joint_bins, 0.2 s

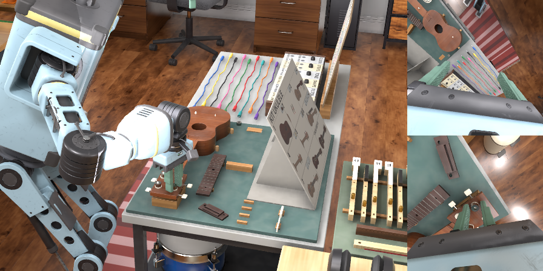R joints 86 69 -77 129 -105 87 96, 369 -302 880, 0 0 -100, -60 -80 0, 26. L joints 151 58 -90 114 123 -110 87, 366 282 1210, 0 0 -100, -42 91 0, 110. Torso joints 438. Base. Camera 494 -1782 1878, -3 87 -49, 100 4 1

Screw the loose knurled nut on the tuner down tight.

128 128 128 127 128 128 127 59 128 128 128 128 128 128 128 255 128 128 128 128
